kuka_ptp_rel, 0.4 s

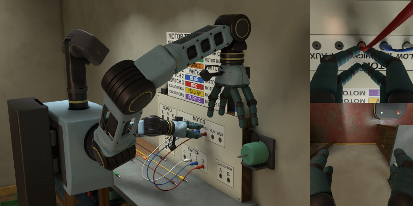R joints 18 136 4 93 -42 108 95, 317 -420 444, 0 0 -100, 0 100 0, 112, tips 19 -66 131, 19 66 131, -19 66 131, -19 -66 131. L joints 47 42 -58 123 -8 -73 -21, 588 133 237, 98 0 -21, 0 100 0, 4, tips 19 10 131, 19 -9 131, -19 -7 130, -19 7 130. Torso joints 684. Base. Camera -310 -1211 691, 45 87 -20, 88 -47 -3

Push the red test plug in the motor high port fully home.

R: PTP_REL {A1 0.82, A2 -0.12, A3 -0.28, A4 0.40, A5 -0.04, A6 0.21, A7 0.09}
L: PTP_REL {A1 -0.40, A2 0.50, A3 0.06, A4 1.45, A5 -0.27, A6 -0.84, A7 0.09}
L: GRIP(24.1)
L: SET_thumb({thumb_x 0.6, thumb_y 7.0, thumb_z 0.7})
L: SET_index({index_x 0.0, index_y -8.9, index_z 0.9})
L: SET_middle({middle_x 0.0, middle_y -8.5, middle_z 1.5})
L: SET_ring({ring_x 0.0, ring_y 7.4, ring_z 1.5})
SET_base({forward 0.4, left 0.1, turn_left -0.01})
